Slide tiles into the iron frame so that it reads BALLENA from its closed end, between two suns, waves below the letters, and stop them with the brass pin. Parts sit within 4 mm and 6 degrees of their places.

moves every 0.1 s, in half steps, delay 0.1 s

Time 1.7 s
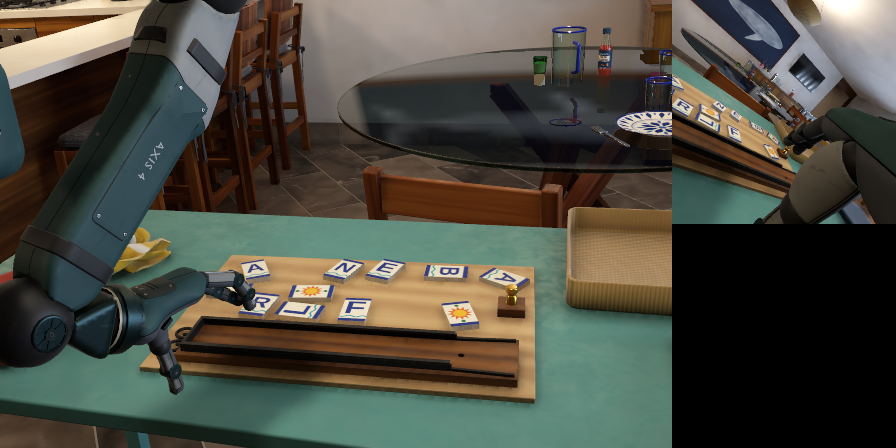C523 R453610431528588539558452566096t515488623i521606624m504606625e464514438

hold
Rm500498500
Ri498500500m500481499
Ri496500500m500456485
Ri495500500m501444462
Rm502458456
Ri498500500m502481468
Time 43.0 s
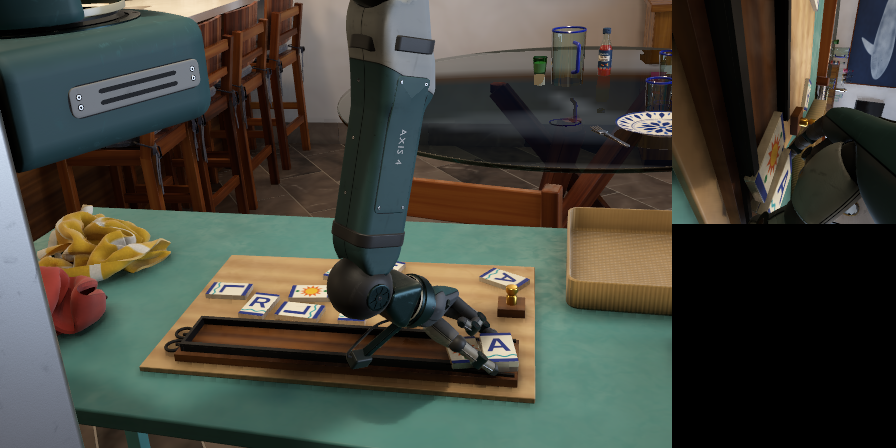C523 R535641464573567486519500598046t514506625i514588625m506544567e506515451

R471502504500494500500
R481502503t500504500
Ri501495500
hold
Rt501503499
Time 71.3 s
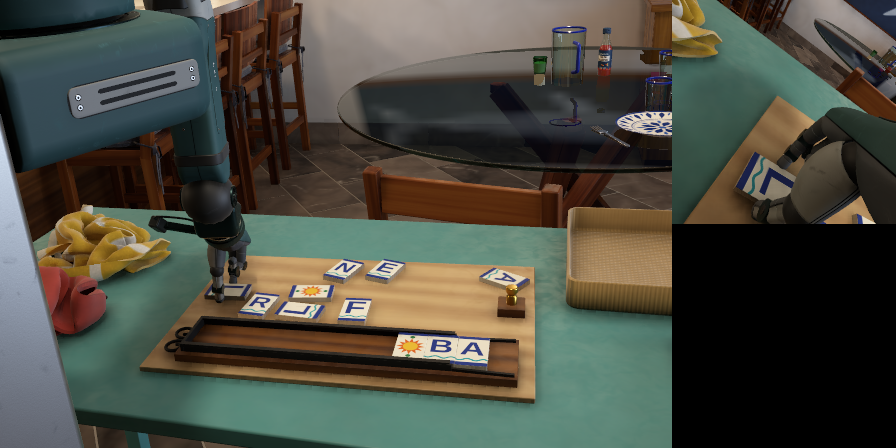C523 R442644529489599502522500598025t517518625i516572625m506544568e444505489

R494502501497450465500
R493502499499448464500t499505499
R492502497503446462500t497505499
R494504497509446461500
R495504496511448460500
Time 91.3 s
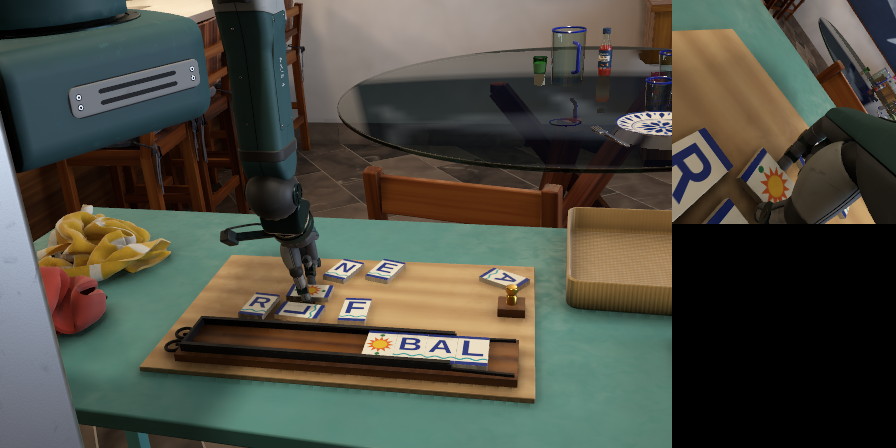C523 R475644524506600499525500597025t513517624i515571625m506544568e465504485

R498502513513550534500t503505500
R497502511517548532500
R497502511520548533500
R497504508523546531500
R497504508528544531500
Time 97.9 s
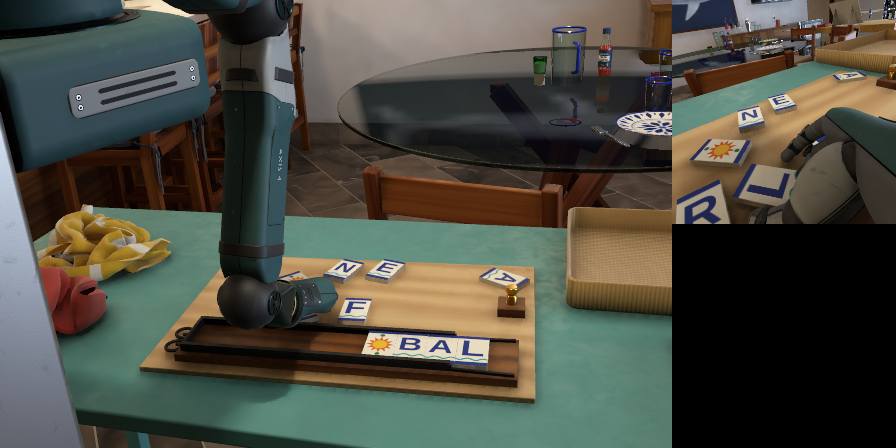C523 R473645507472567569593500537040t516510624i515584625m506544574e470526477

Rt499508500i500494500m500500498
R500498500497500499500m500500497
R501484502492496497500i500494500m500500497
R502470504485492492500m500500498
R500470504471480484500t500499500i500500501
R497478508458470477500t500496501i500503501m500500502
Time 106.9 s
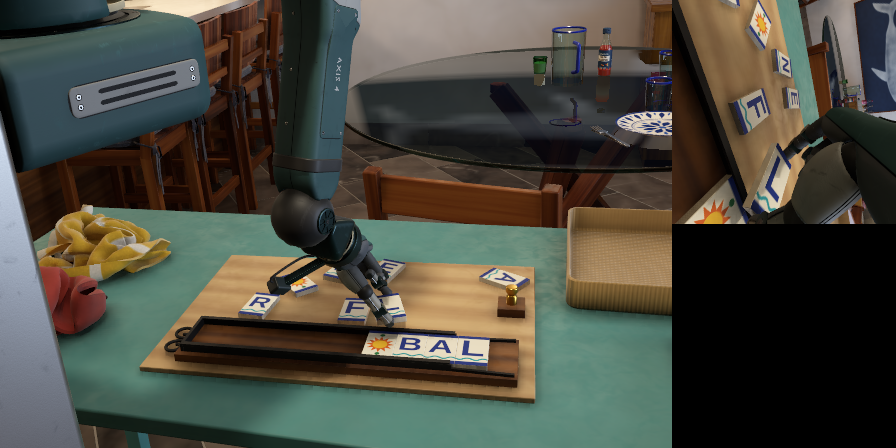C523 R510634484551586495510500600045t515506624i515588625m507544567e493499469

R591500445499524494500
R593500444499522494500
R593500444499522494500
R590500448499520494500
R586500448497518495500
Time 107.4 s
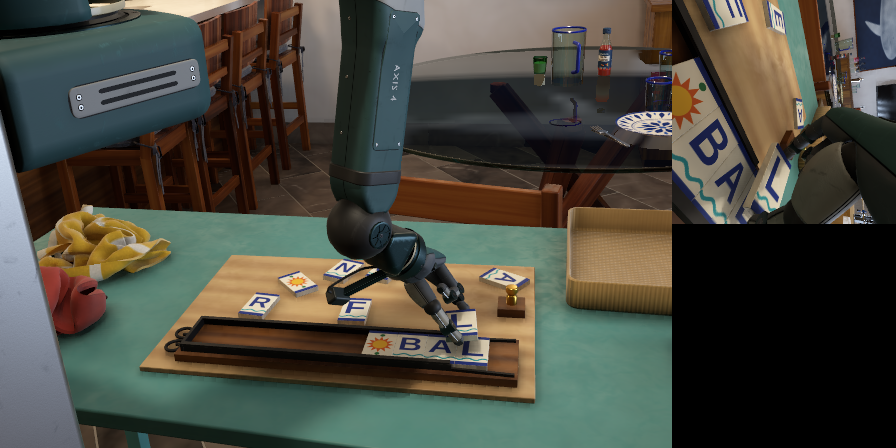C523 R533634470553583484530500596045t515506624i515588625m507544567e507500455

R570506456498516496500
R548512470499510498500
R526514484499506498500
hold
hold
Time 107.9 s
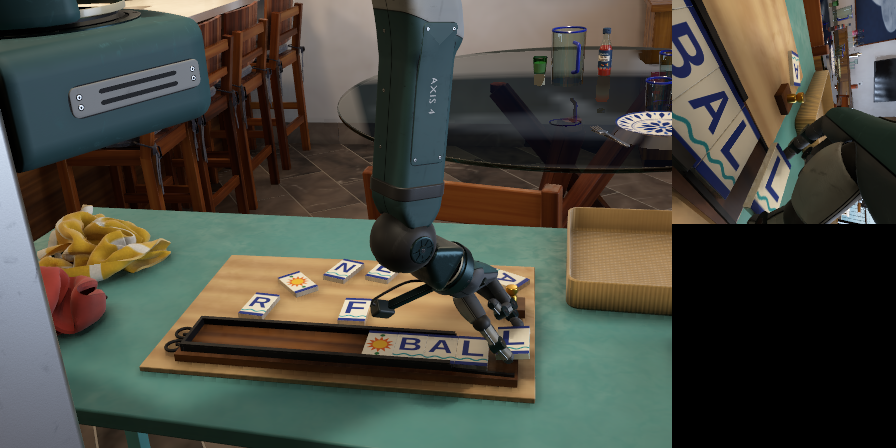C523 R544636463553582478537500593045t515506624i515588625m507544567e511503448

hold
R497510499499498498500t500506500i501494500
R493522499m500501499
R483520502500498500500t499506500
R475512504502500504500m500500498
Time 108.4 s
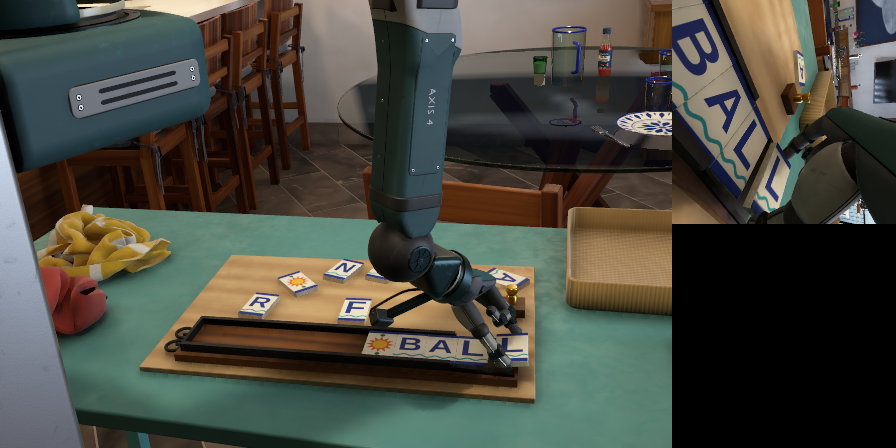C523 R543639463554582479536500593045t515506624i516587625m506544567e510506448

R472504506503500505500m500500499
R470502507503500505500
R468502508502500508500
R468500508502500508500
R472498508503500505500
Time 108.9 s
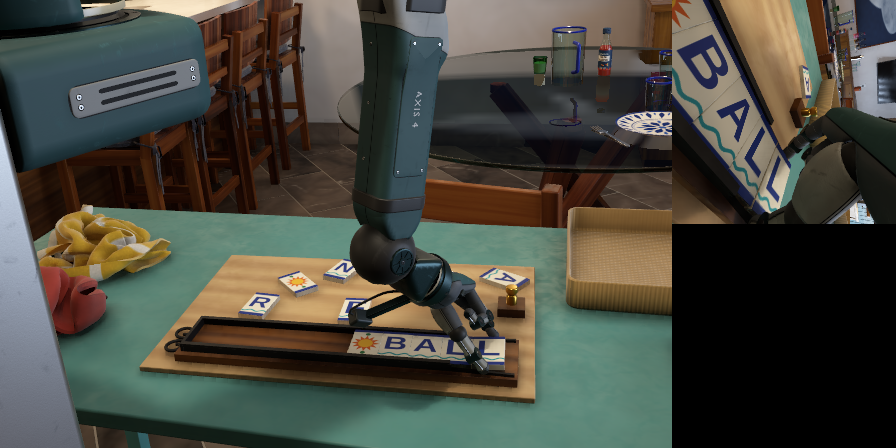C523 R534640465549585481536500593045t514506624i515588625m507544566e508505451

R474500507503500505500t502506500
R484500504
hold
hold
hold
Rt500503500i500497500
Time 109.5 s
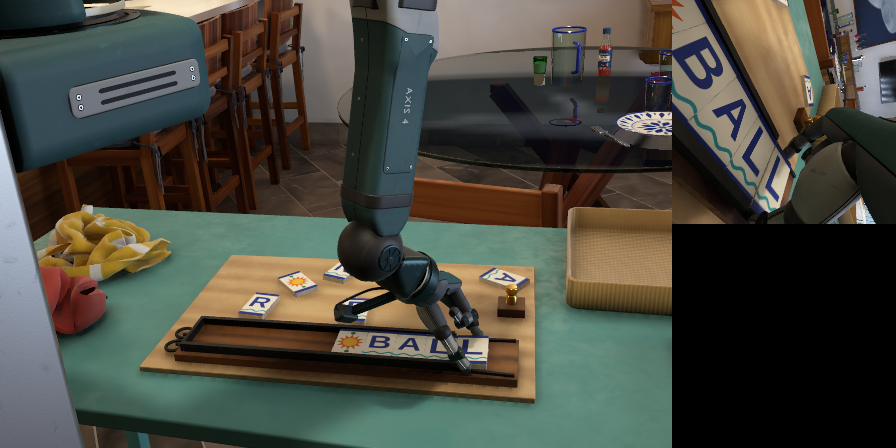C523 R531640466547586482536500593045t515506624i515588625m507544566e507505453

Rt499500500i499500500
Rt500498500i500502500
R500500500t500496500i500504500
Rt500494500i500506500m500500502
Ri500504500m500499505
Rt500497500m500500506
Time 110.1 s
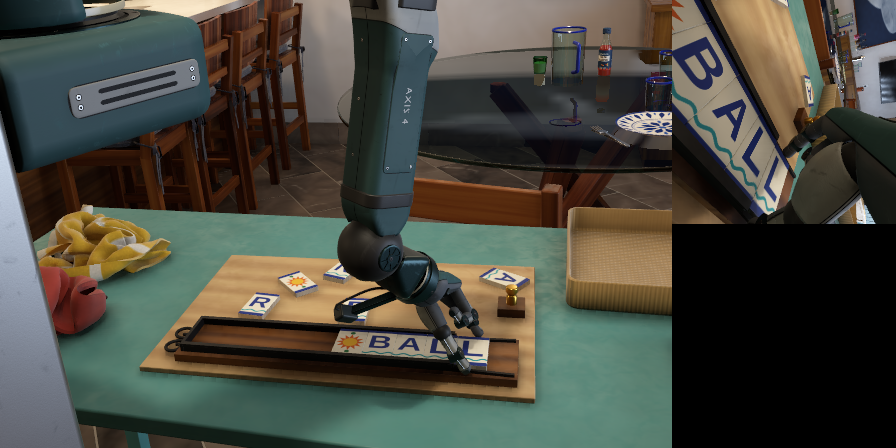C523 R531640466547586482536500593054t515500624i515594625m507544568e507505453

Rm500500506
R498490505501500502500
R496472514502500504500
R489468535503500510500m500500501
R480476569508502519500
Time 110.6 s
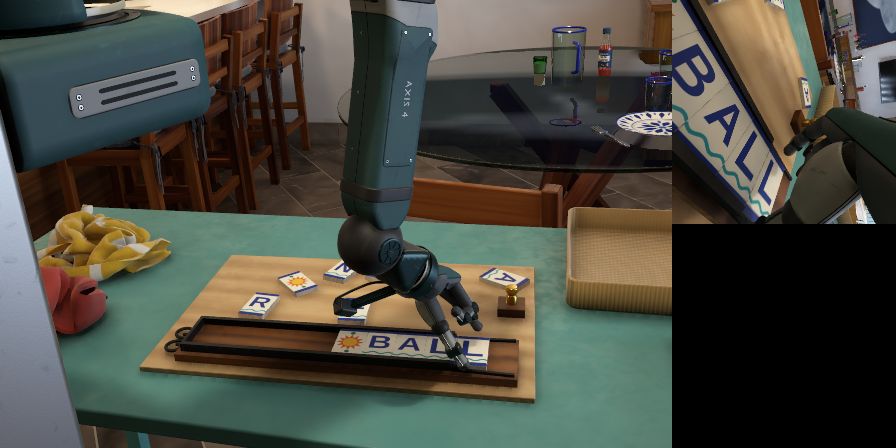C523 R531637468545587483536499593054t515500624i515594625m506544573e506500455

R473488595510504527500
R468496607510506528500
R466498611511508526500
R465498609513510525500
R466496611512510523500
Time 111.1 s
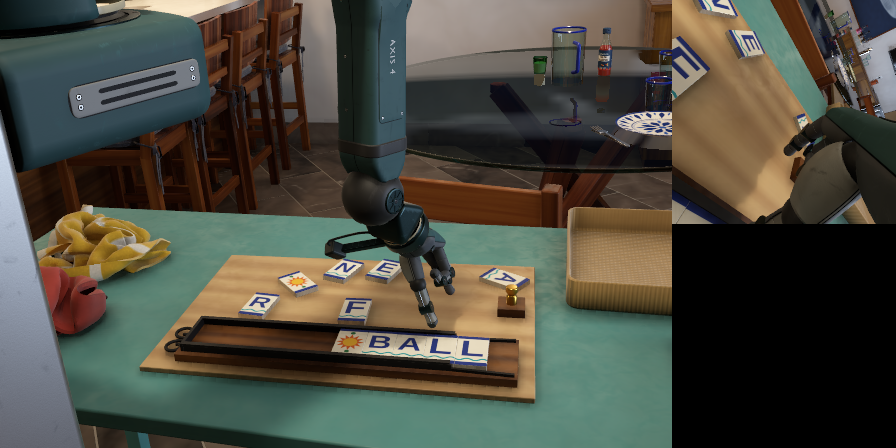C523 R523635493524596489541500591054t515500624i515594625m506544574e496495467

R464498612512510523500
R463500610512512523500
R465500609511514521500
R466500606513514520500
R466502602512514519500
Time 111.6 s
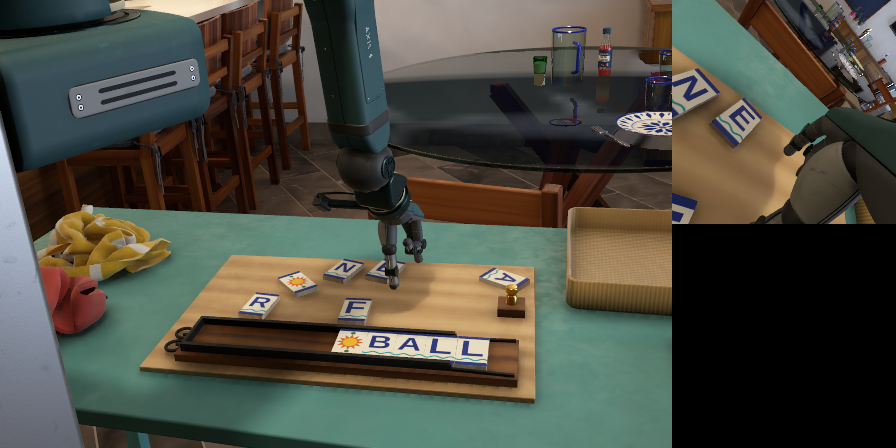C523 R513635522503600498551500586054t515500624i515594625m506544574e485499476

R471512583510512515500
R480524551507508510500
R490526523505504504500
hold
hold
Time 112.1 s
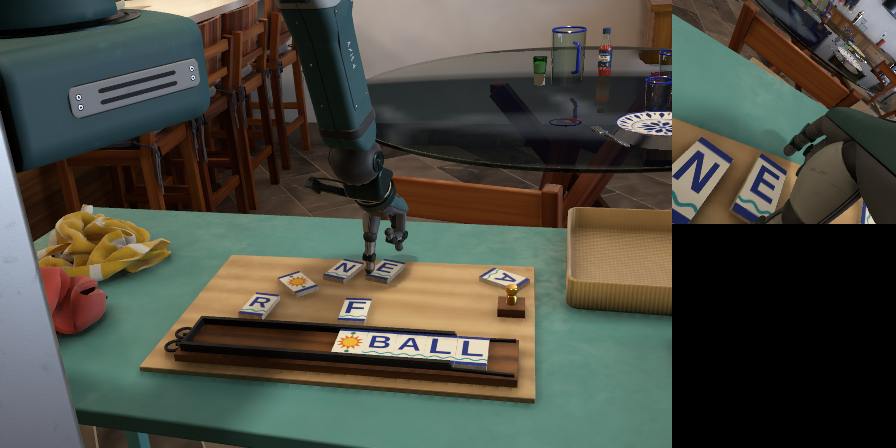C523 R508639538493600504558501581054t515500624i515594625m506544574e480507478

hold
hold
R500514500
R500526500502500499500
R500528500
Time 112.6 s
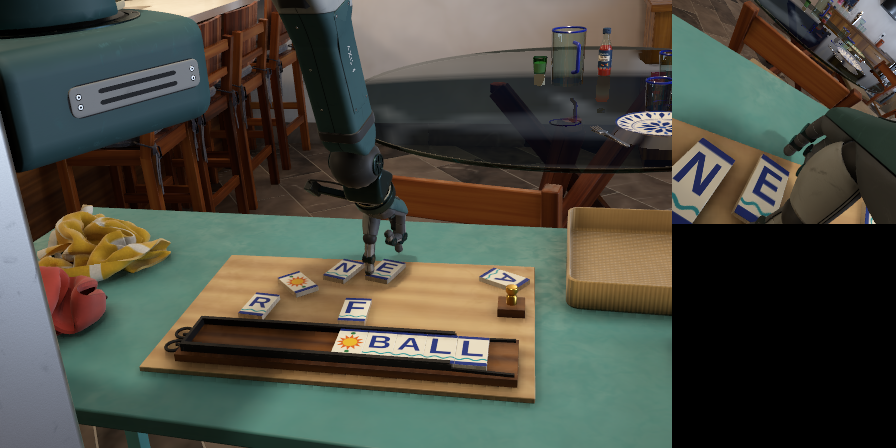C523 R508641538493600504558500581054t515500624i515594625m506544574e479510477

R500520500t500506500i500493500
Rt500502500i500497500
Rt500506501i500495501m500500498
R502502499t500507500i500495500m500500497
Ri500495500m500500497
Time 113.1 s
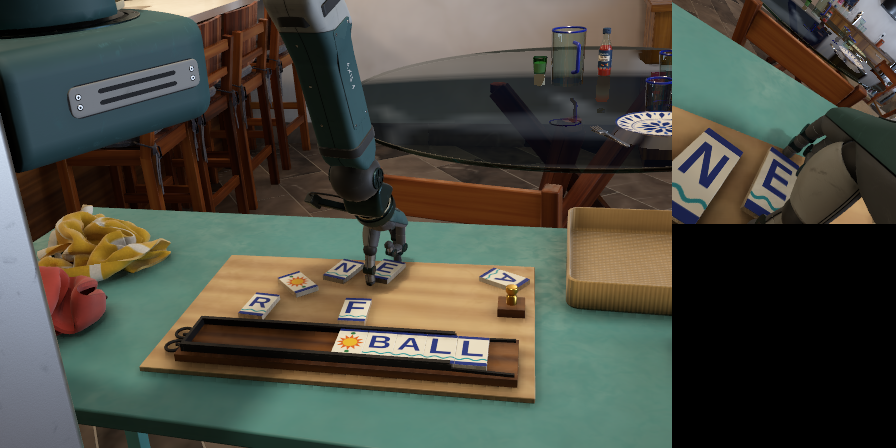C523 R508644538494600505558500581050t515502624i515589626m506544573e479513477

Rm500500497
Rt500506500i500496500m500500497
Rt500507500m500500497
R500504500499498498500
R498504501495488491500i500495500
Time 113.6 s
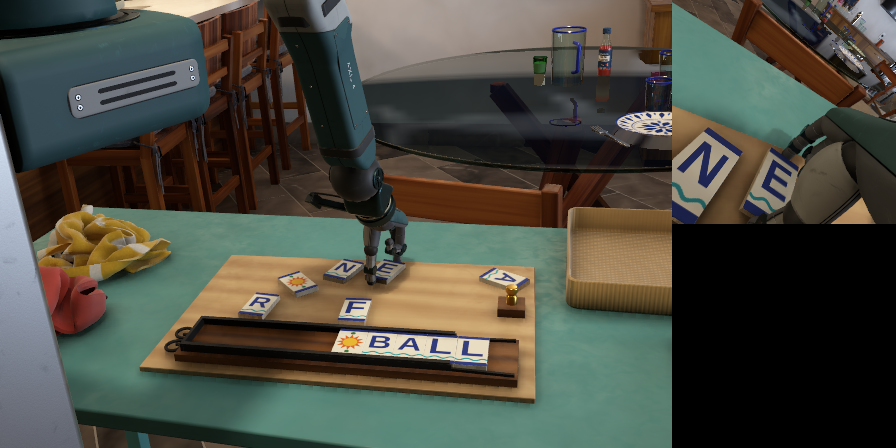C523 R508644538494600505558500582046t515504624i515587625m507544568e479513477

R496504502492474484500
R496504505488464477500
R495504503487460475500
R494506501490460472500t496507500
R493506499491458471500
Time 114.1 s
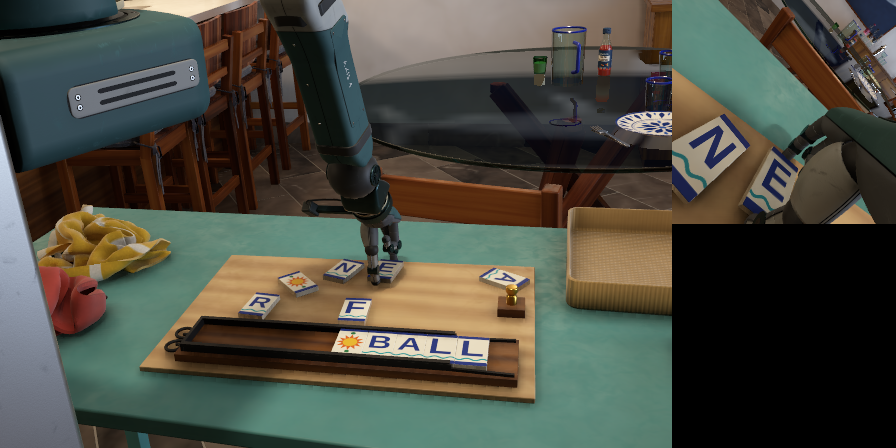C523 R508644538511599497534500594045t517505624i514586625m507544568e477512478

R492508497493458470500
R493508499497460468500
R492508497498460467500
R492510497499462464500
R492510497503464462500
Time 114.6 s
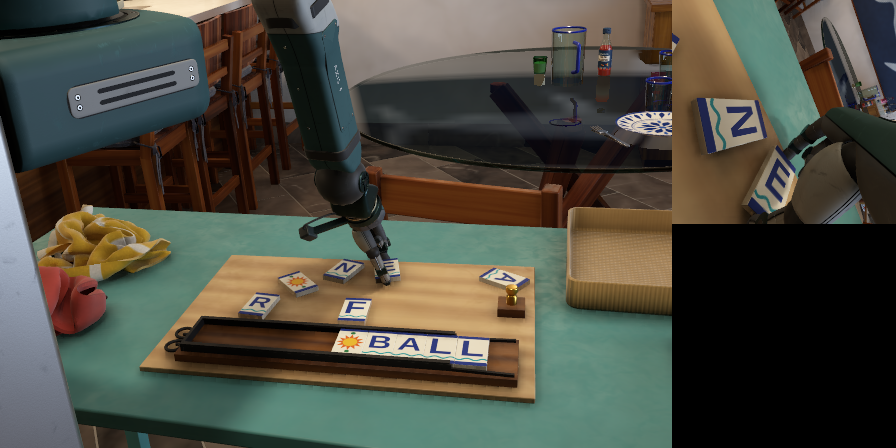C523 R508644538539592501499500600045t514506624i514587625m507544568e475514479

R489510497505466463500
R489510497506472465500t501505501i502495501
R492508497506478469500
R495502498504486482500
R497496499501494493500
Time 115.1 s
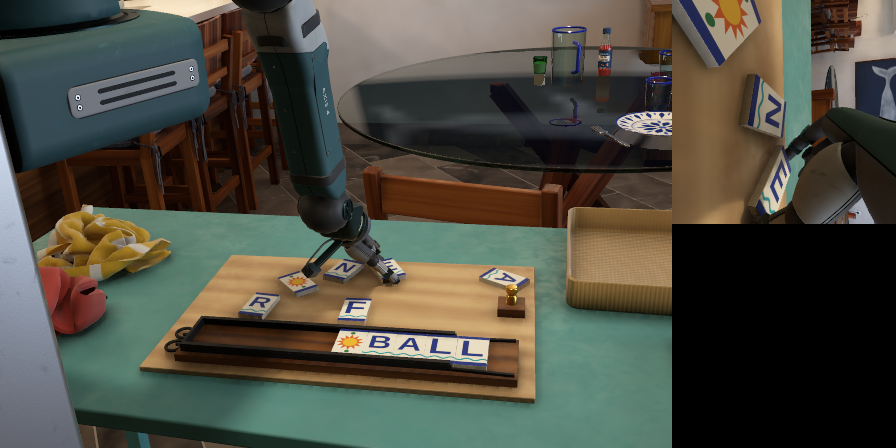C523 R507645538563576517474499597045t513506624i514587626m507544568e473518478

R497476499
R501458493500500500500
R515450469500506500500
R533456438500512500500
R544472416500516500500
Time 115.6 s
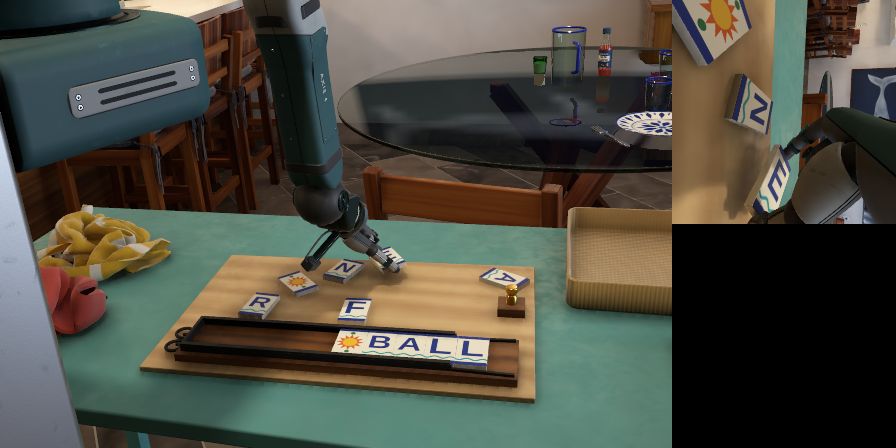C523 R510635531564575515477499597045t514506625i516587626m507544568e477507479

R550490406500518500500
R553498400500520500500
R554500397500522500500
R554500397500522500500
R555502399499522498500t501505500
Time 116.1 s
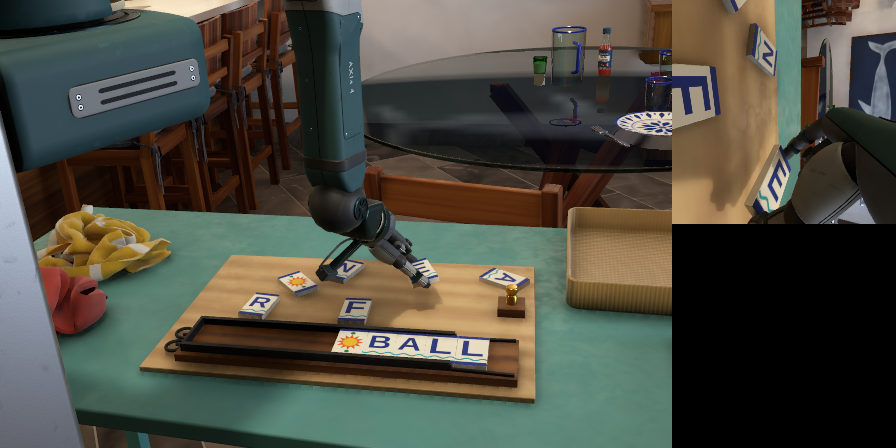C523 R521634508565576505493499600045t514506625i516587626m507544568e490504471

R555502399497524499500
R554500397498524501500
R556498396500526500500
R555500399500526500500
R552502402500526500500
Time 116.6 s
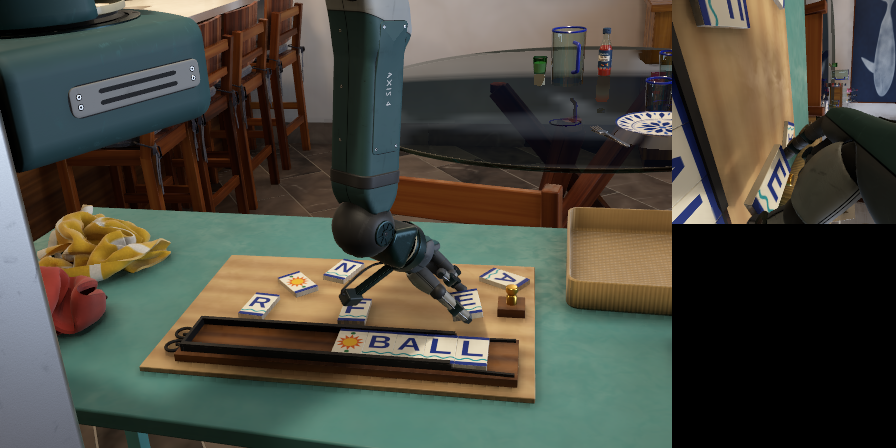C523 R535634481565576491515499599045t515506625i516587626m507544568e504503458

R549504409499524498500
R537510429499518498500
R523514454500512500500
R511512478
hold
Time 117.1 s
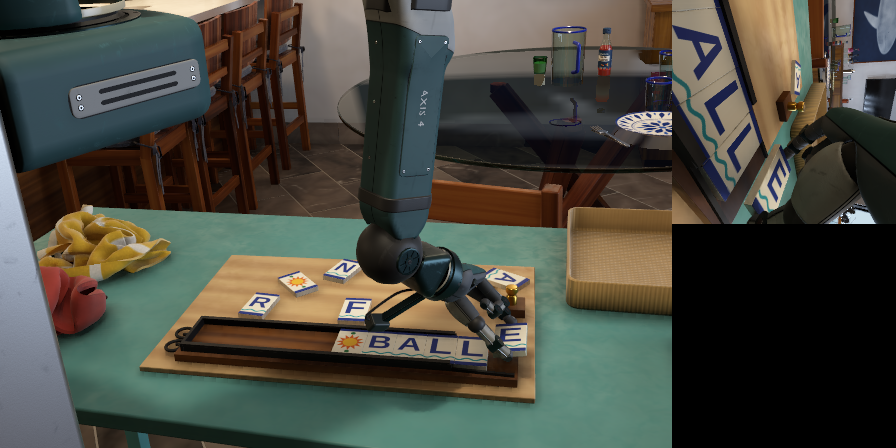C523 R544637463562576480531499595045t515506625i516587626m507544568e510506448

hold
hold
R496512500498496496500t501506500i499493500m500500499
R492522502496494493500t501507500
R486520503496494497500m500500498
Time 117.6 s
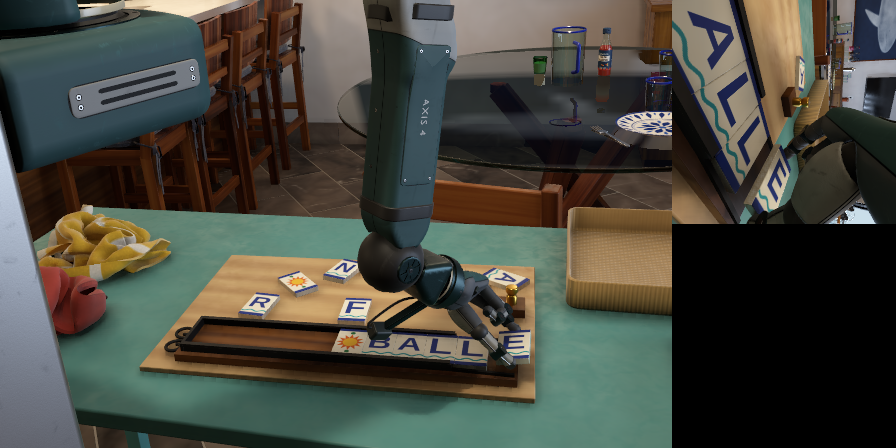C523 R543639463565574481529500596045t516506625i515587626m507544567e510509448

R484508504
R480502504503500505500
R474500507504500507500
R468500508503500510500
R466500509503500510500
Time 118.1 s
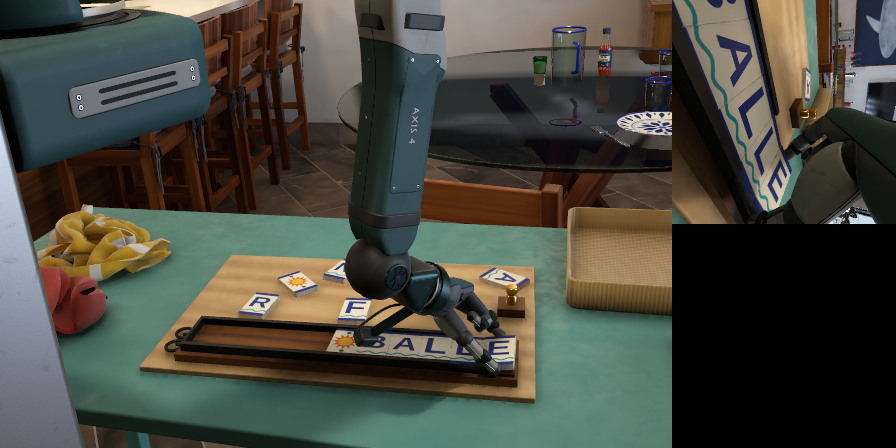C523 R537640464561577482528500596045t515506625i514587626m507544566e508509451

R466500509503500510500
R471498509502500508500
R480500506
R494500501501500502500
hold
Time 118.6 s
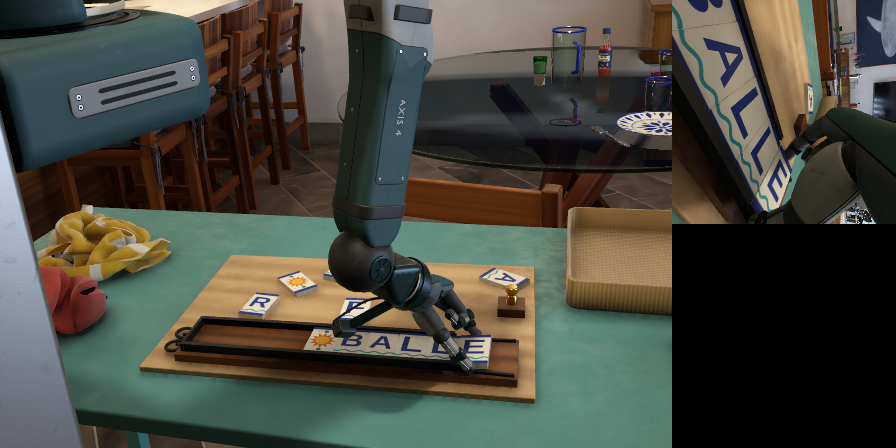C523 R531640466557580483528500596045t515506624i514587626m507544566e506508453

hold
Rt500505500i501495500
Rt500502500i500498500
Rt500499500i500501500
R500500500t500497500i500503500
Rt500496500i500504500
hold
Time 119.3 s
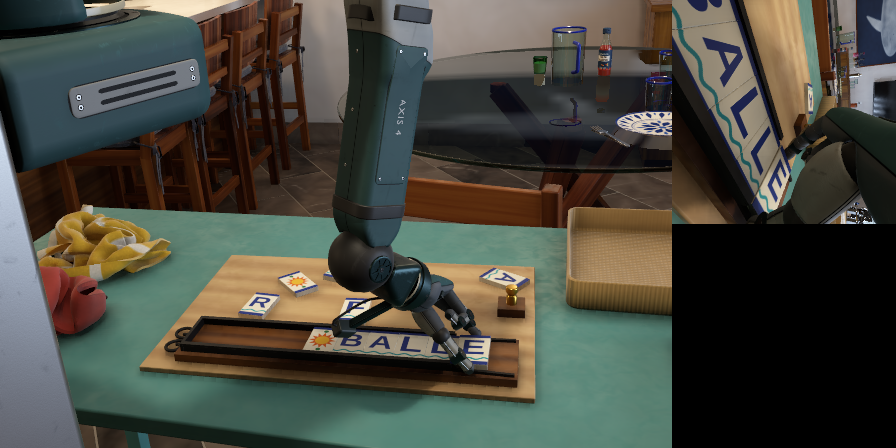C523 R531640466557581483528500596048t515504624i514589626m507544566e506508453

hold
Rt500498500i500501500m500500502
R498496501i500502500m500500505
R497482506500500504500m500500506
R491468518502500508500i501502500m500500506
R477472546505502518500
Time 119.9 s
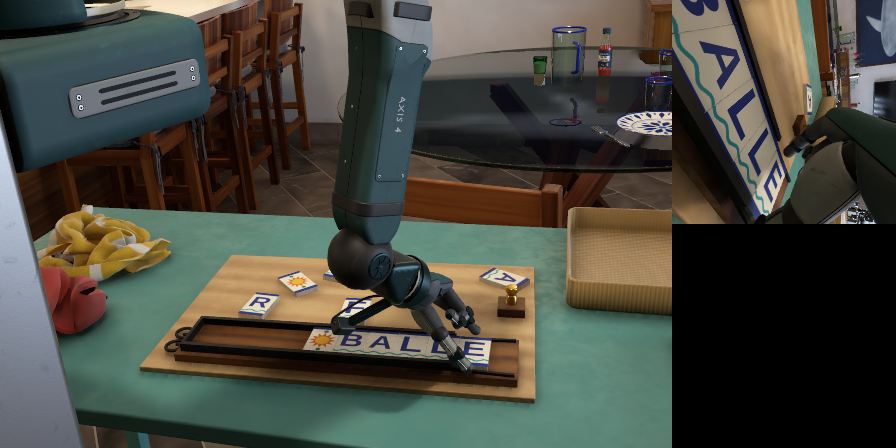C523 R531638467555582483528500596053t515500624i514593626m507544571e506504455

R462482574509504529500
R454490592511508533500m500500501
R450494599511508533500
R449498600512510532500
R449498600511512530500
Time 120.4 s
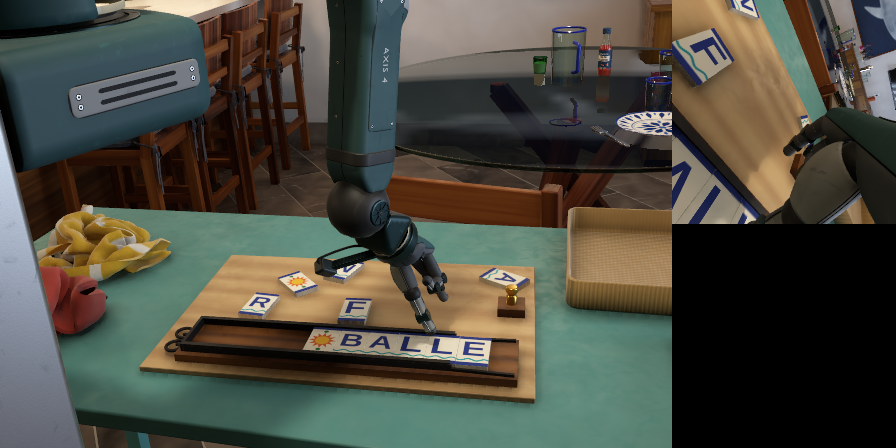C523 R520635488532594488533500594054t515500624i515594626m507544574e496495467

R447498600510512528500
R445498601512514527500
R446500599513516525500
R446500599513516525500
R446500599513516525500
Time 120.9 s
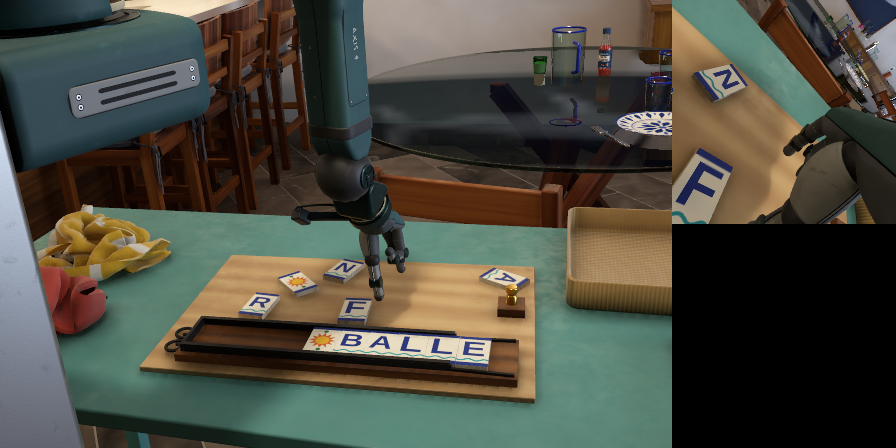C523 R505635514507600496545500589054t515500624i515594626m507544574e483495477

R447500596514518522500
R447504592514518522500
R452508584515516519500
R466518559511512512500
R480526531506506508500
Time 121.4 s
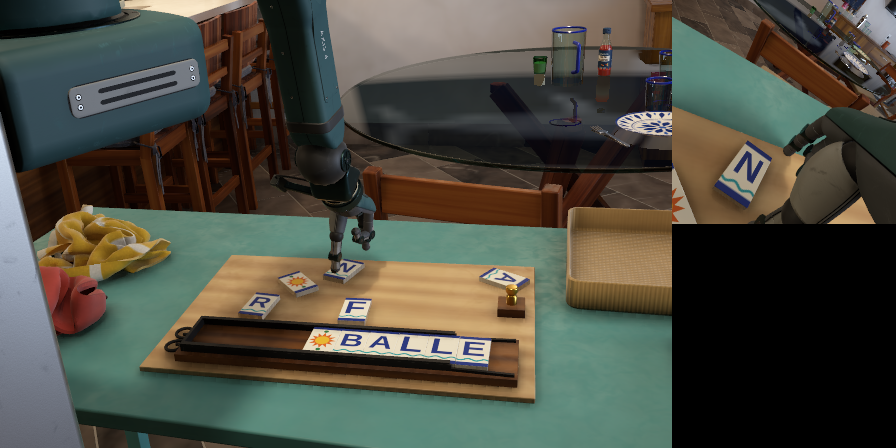C523 R492636538488599508558500581054t515500624i515594626m507544574e472502482

R492520511
hold
hold
hold
R500512500
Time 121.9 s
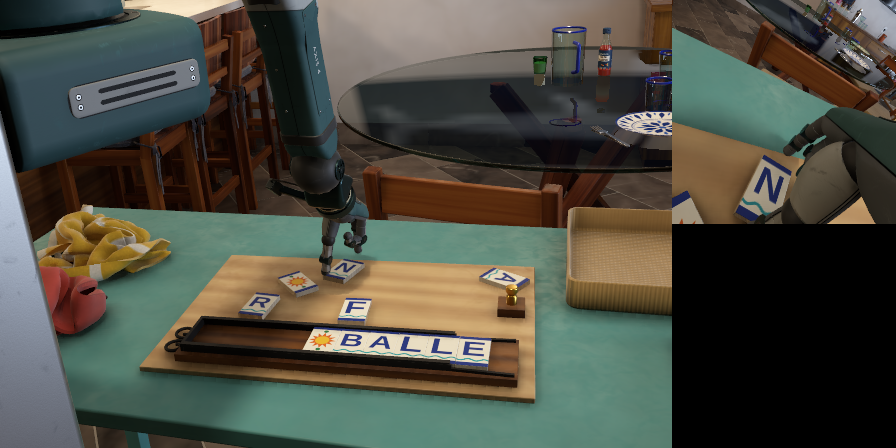C523 R490639540486598510560500580054t515500624i515594626m507544574e472505482

R500524500502500499500
R500526500
R500518500t500505500i500495500
R500510500t500512500i500489500
Rt500511500
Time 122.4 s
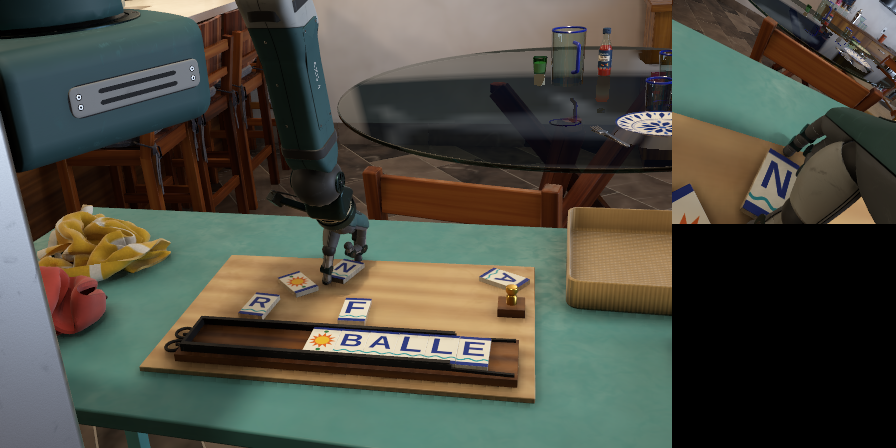C523 R490644541486598511560500580049t515502624i515589626m507544574e471511481

Rt500503500i500499500
Rt500505500i500499500m500500498
Rm500500497
R502504499499498498500t500507500i500497500m500500497
R501504502495488491500m500500497
R499504503490476485500
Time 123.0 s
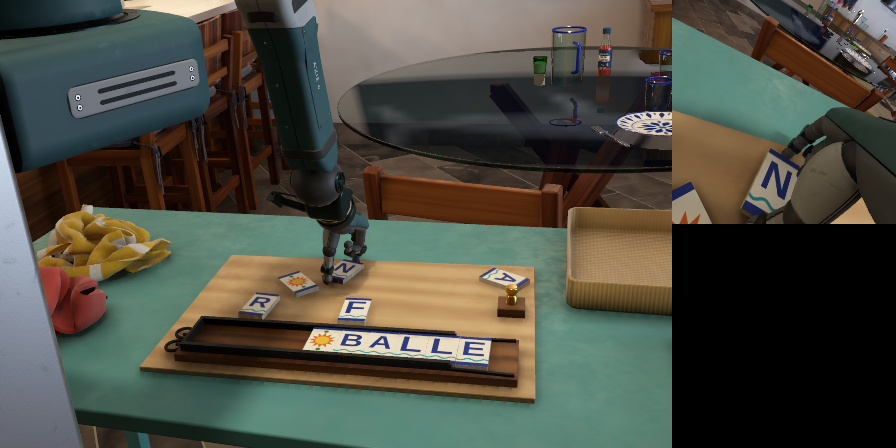C523 R490644541488599509557500582046t517504624i515587626m507544570e471511481

R497504504489466479500t498507500i501496500m500500497
R495504503489460474500
R492504502488458473500t496506500
R494504501490458472500
R493506499494458472500
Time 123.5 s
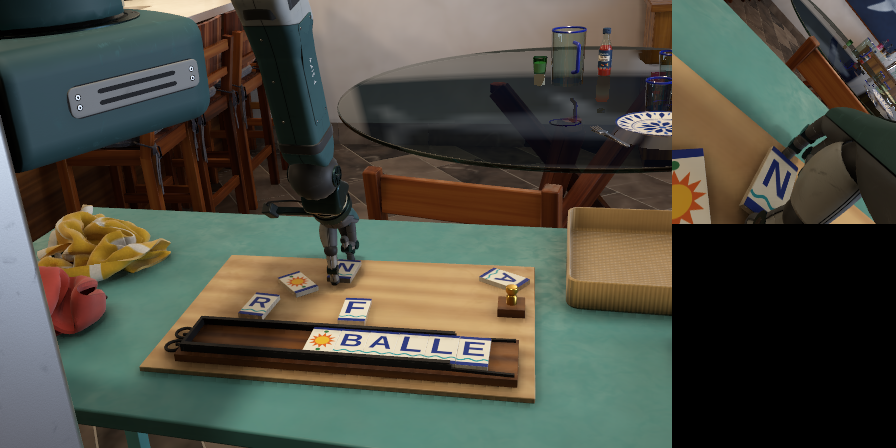C523 R490644541509600498526500597045t516506624i515587625m507544568e469510482

R493506499496460471500
R492506497497460468500
R492508497498460467500
R494508497502460465500
R494508497505462466500
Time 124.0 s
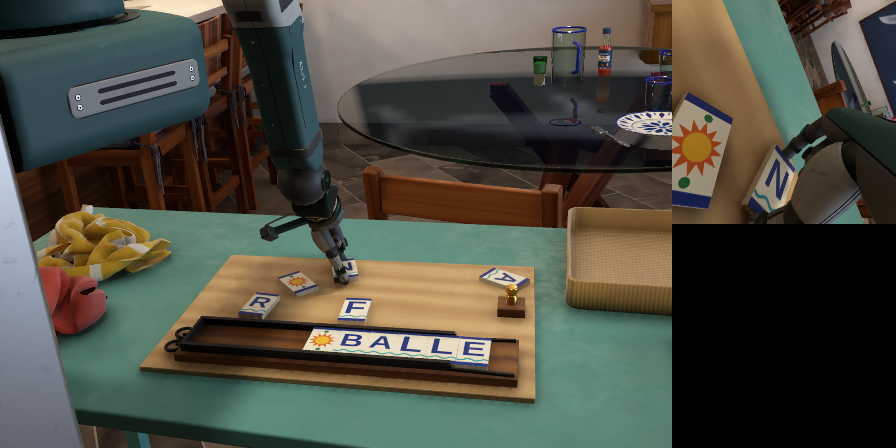C523 R490644541536593504490500600045t515506624i515588625m507544568e467511483

R491508496506464465500
R491510496508468464500
R493508495509472466500
R494508494509478470500
R496504497506486481500
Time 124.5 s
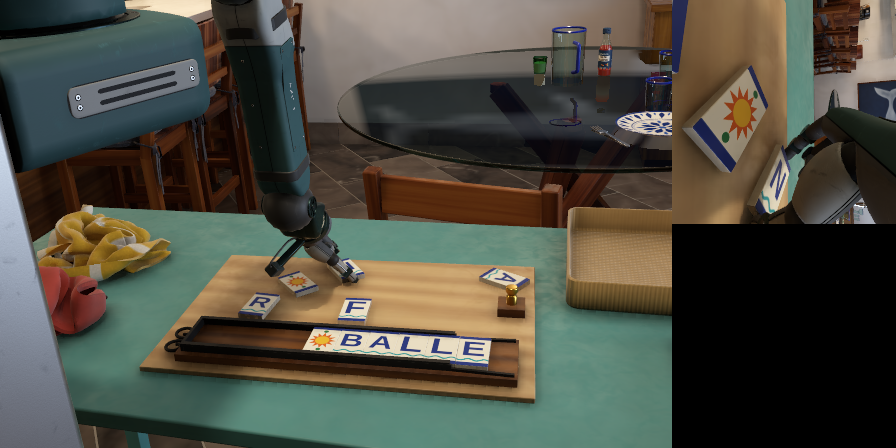C523 R489645541559577523464499593045t513506624i515588625m507544568e465516482

R496494497t502505500
R499476498
R503456494500502500500
R521450471500506500500
R541454445500512500500
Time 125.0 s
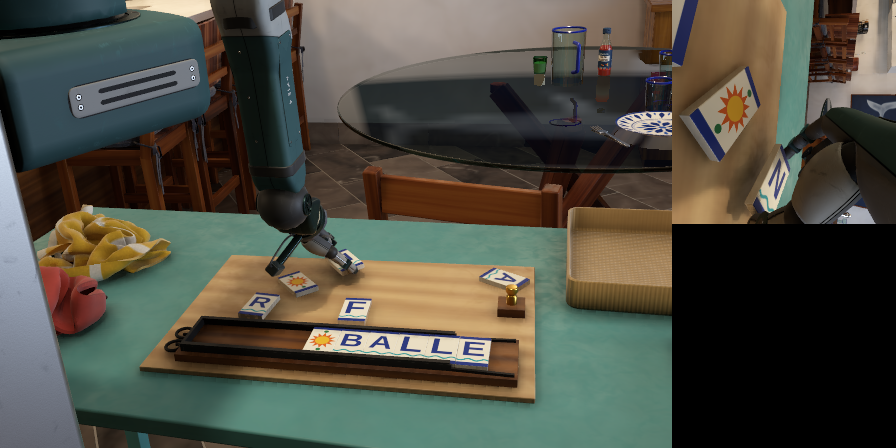C523 R491637538561575524464500593045t515507624i516588625m507544568e466508484

R556474425500516500500
R565492414500520500500
R567500408500522500500
R569500407500522500500
R570500409499522498500
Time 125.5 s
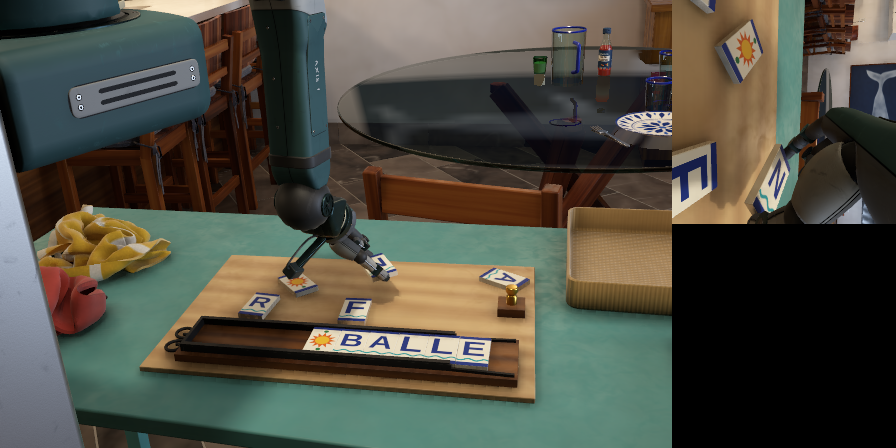C523 R506634516564576513480499598045t515506624i516588625m507544568e480503478

R570500409499524498500
R570500409500524500500
R569500407500526500500
R570500406500526500500
R569500407500526500500
